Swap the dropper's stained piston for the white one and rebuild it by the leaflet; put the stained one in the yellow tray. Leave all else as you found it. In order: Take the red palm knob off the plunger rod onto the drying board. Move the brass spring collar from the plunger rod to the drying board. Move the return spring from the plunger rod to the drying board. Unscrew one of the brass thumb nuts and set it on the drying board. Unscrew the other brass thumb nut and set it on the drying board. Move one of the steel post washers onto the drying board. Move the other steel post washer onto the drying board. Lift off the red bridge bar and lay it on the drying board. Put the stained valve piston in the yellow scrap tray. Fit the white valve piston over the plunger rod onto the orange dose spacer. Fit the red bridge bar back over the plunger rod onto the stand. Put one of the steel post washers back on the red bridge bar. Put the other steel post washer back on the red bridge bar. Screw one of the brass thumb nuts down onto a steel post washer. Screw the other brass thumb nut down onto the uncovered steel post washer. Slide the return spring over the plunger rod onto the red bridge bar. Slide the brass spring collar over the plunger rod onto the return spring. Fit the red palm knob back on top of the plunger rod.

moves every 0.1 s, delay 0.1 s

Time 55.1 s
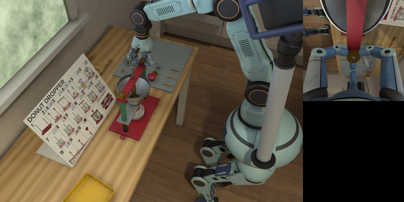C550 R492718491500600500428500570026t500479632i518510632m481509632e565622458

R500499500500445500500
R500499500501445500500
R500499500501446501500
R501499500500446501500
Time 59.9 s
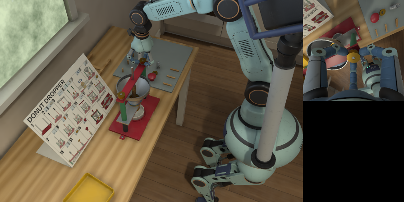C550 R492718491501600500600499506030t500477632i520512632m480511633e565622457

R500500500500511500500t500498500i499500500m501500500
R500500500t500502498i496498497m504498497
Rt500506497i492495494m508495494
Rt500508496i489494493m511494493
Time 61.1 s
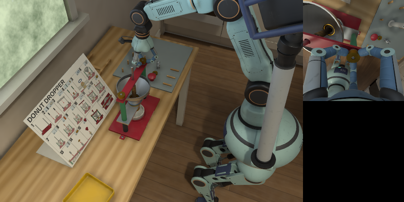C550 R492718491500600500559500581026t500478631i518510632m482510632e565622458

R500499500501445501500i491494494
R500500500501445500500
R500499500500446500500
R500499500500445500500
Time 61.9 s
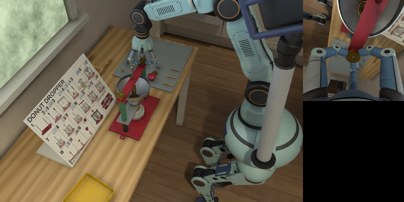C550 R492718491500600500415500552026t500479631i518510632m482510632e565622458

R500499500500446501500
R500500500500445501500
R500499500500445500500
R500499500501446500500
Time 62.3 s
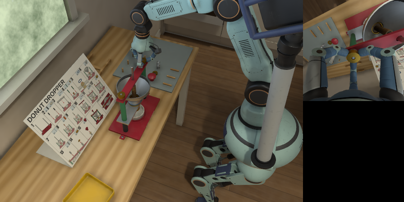C550 R492718491500600499408500461026t500479631i518510632m482510632e565622458

R500500500500446501500
R501499500500446501500m510496494
R500499500500446500500
R500499500501445500500
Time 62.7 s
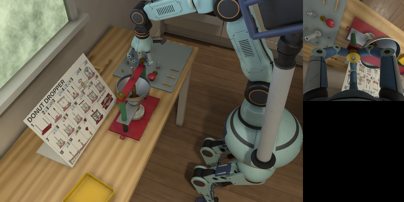C550 R492717491500600499464499407026t500479631i518510632m482510632e565622458

R500499500500444501500
R500499500500445501500i491495494m509496495
R500500500500445501500t500503499i495498498m505498498
R500499500500446500500t500499500i500500501m500500501
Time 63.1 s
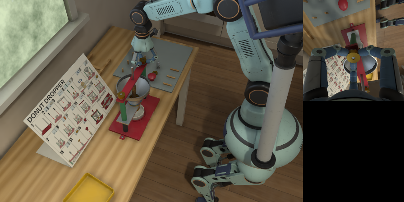C550 R492717491500600500546500411026t500479631i518510632m482511632e565622458

R500499500500460500500t500497500i502501500m498501500
R500500500500482500500t500496499i503501499m497502499
Rt500497500
hold
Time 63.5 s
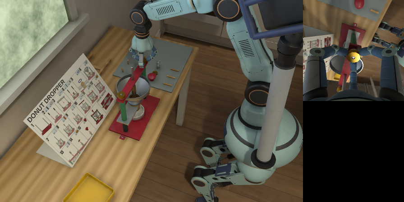C550 R492717491501600500581499441032t500475631i520512632m480512632e565622458

Ri502501500
R500500500500514500500i502501501m499501501
R500500500500536500500t500500501m499501501
R500500500500550500500
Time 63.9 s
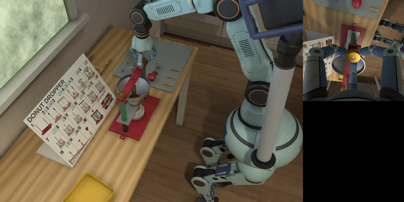C550 R492717491500600500570499429035t500474632i522513632m478513632e565622458

R500500500500554500500m499500500
R500500500500555499500m499500500
R500500500500556499500t500499500
R500500500500555500500
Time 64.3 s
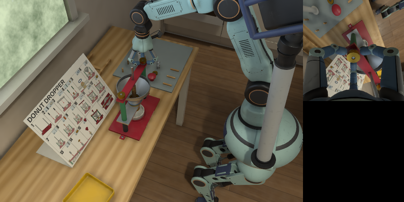C550 R492717491500600500497500400036t500474633i523513632m477513632e565622458

R500500500500555500500
R500500500499554500500
R500500500499555500500
R500500500500554499500
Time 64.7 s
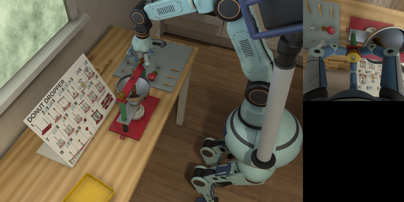C550 R492717491500600500424499435037t500473632i523513632m477513632e565622457

R500500500500555499500
R500500500499555500500
R500500500499554500500
R500500500500554500500
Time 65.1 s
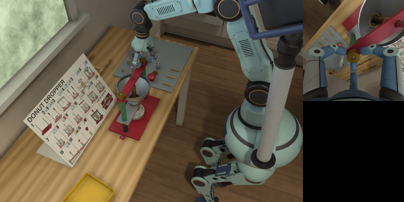C550 R492717491500600499401500512037t500473632i523513632m477513632e565622457

R500500500500555499500
R500500500499554499500
R500500500500555500500
R500500500500554500500
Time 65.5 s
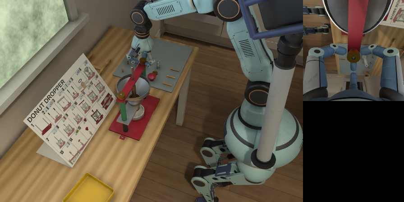C550 R492717491500600500442500581037t500473632i523513632m477513632e565622458

R500500500500554500500
R500500500500554500500
R500500500500554500500
R500500500499555499500
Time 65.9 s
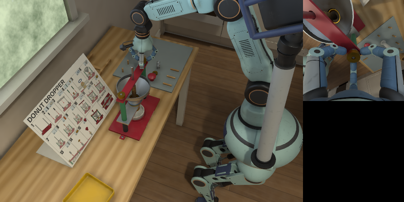C550 R492717491500600500509500600037t500473632i523513632m477513632e565622457

R500500500499555499500
R500500500500554500500
R500500500500554500500t500502500i499500500m501499500
R500500500500555500500t500505500i496498500m504498500
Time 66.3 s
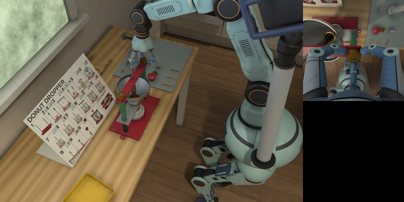C550 R492717491500600500585500552037t500473632i523513632m477513632e565622457

R500500500500555499500t500505500
R500500500500541499500t500504500i496498500m504498500
R500500500500517500500t500498500i498499500m504497500
Rt500500499i498499499m502499499
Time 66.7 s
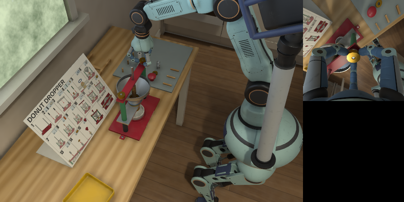C550 R492717491500600500599500488029t500478633i519511633m481512633e565622457

R500500500500500500500t500503497i494496496m505496496
Rt500507497i490495494m509495494
Rt500505498i493496496m507496496
hold
Rm507496496
R499499500i493496496
hold
Ri492495495m508496495
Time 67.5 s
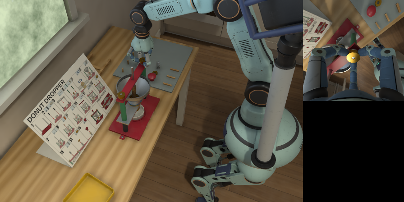C550 R492717491500600500599500488027t500478632i518511632m482511632e565622457

Rt500505497i491495494m509495494
Rt500506497i490494494m510494494
R499499500500495500500
R499499500500475500500
R499499500500455500500t500505497
R500499500500447501500i491494494m510495494
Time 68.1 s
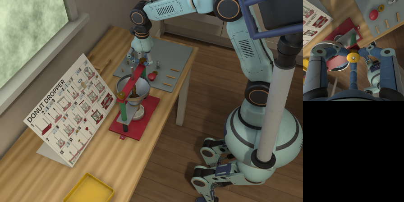C550 R492717491500600500599500512026t500479631i518511632m482510632e565622458

R500499500500444501500
R499499500501445500500
R499499500501445500500
R500499500500445501500
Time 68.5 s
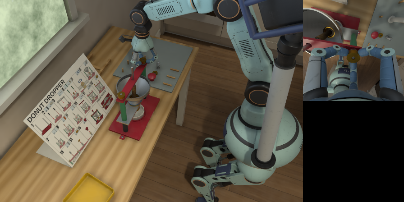C550 R492717491500600500558499582026t500479631i518511632m482511632e565622457

R500499500500446501500
R500499500500446500500
R500499500500445500500
R500499500500446500500
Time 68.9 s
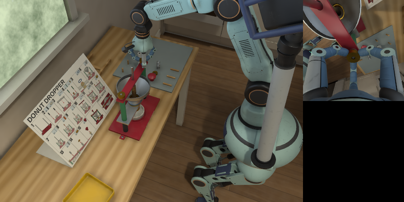C550 R492717491500600500480500598026t500478631i518511632m482510632e565622457

R500499500501445500500
R500499500500446501500
R500499500500445501500
R500499500500446500500
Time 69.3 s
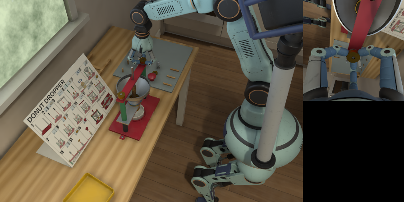C550 R492717491500600499414500551026t500478631i518510632m482510632e565622457

R500499500500446500500
R500499500500446501500
R500499500501445501500
R500499500501445500500
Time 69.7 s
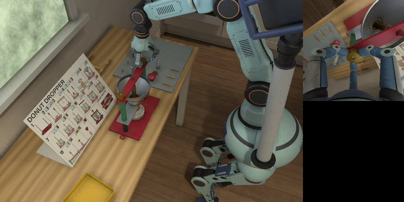C550 R492717491500600499404500472026t500478631i518510632m482510632e565622458

R500499500500445500500
R500499501500446500500
R500499501500445501500
R500499501500445501500
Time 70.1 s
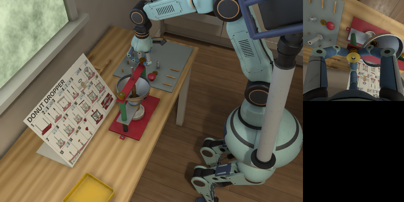C550 R492717491500600500456500410026t500478631i518510632m482510632e565622458

R500499501500446500500
R500499501500445500500
R500499501500445501500t500504498i493496496m507497496
R500499501500446501500t500501499i498499499m502499499
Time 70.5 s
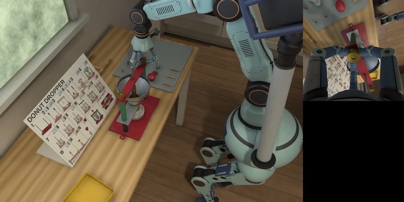C550 R492717491501600499536499407026t500479631i518511632m482511632e565623458

R500499500501451501500t500499500i501500500m499500500
R499499500500470500500t500496500i503501500m498501500
R500499500500490500500t500496500i503501500m498502500
hold
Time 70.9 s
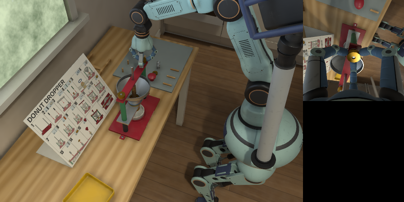C550 R492717491500600500580500440030t500477631i519512632m480511632e565622458

Rt500499500
R500501500i501501500m499501500
Rt500500501m498500500
R500501500i501500500
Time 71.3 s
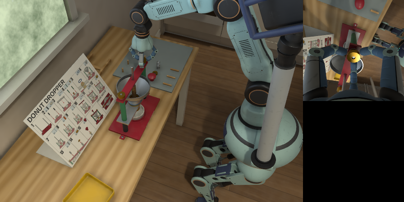C550 R492717491500600500581500441035t500474631i522513632m479513632e565622457

R500501500t500499501i501500500
hold
hold
R500500500500504500500
R500500500500523500500
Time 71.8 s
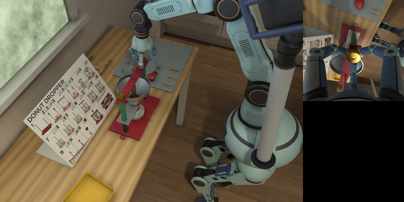C550 R492717491500600500580500440037t500473633i522513632m477513632e565622457

R500500500500543500500
R500500500500553499500
R500500500499554499500
R500500500499554500500
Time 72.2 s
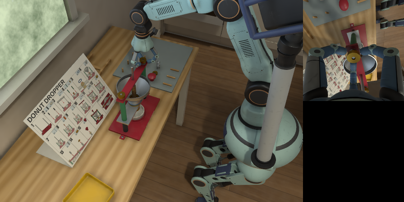C550 R492717491501600500528500404037t500473633i523513632m477513632e565622457

R500500500500554500500
R500500500500554499500
R500500500500555499500
R500500500500554500500
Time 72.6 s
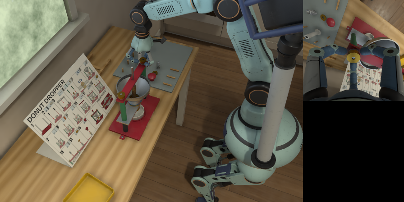C550 R492717491500600500458500409037t500473633i523513632m477513632e565622458

R500500500500555500500
R500500500499555500500
R500500500499554500500
R500500500500554499500
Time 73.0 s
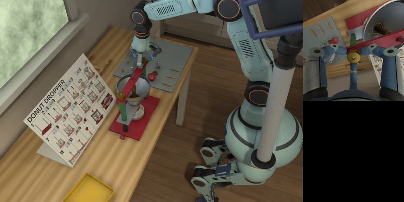C550 R492717491500600500405500469037t500473633i523513632m477513632e565622458

R500500500500554499500
R500500500500554500500
R500500500500554500500
R500500500499555500500
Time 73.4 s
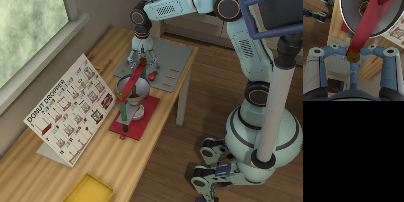C550 R492717491500600500418500558037t500473633i523513632m477513632e565622457

R500500500499554500500
R500500500500555500500
R500500500500555499500
R500500500500555499500
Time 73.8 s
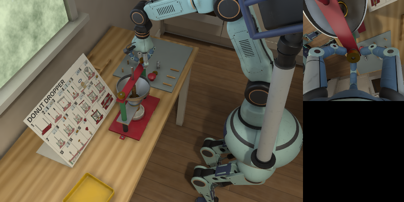C550 R492717491500600500487500599037t500473633i523513632m477513632e565622457

R500500500500554500500
R500500500500555500500
R500500500500555500500
R500500500500554500500
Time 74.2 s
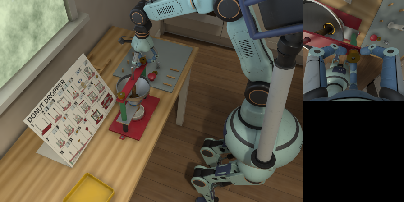C550 R492717491500600500564500577037t500473633i523513632m477513632e565622457

R500500500500554500500t500506500i496497500m504498500
R500500500499554500500
R500500500499551499500i496498500m504498500
R500500500500532499500t500498500i496498500m504498500
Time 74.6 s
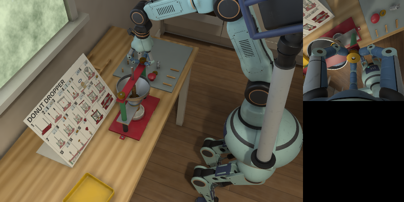C550 R492717491500600500600500506030t500478633i520511633m480512633e565622457

R500500500500511500500t500500498i497499498m503498498
Rt500504497i493497496m506496496
Rt500508496i489495493m510494493
Rm510494493
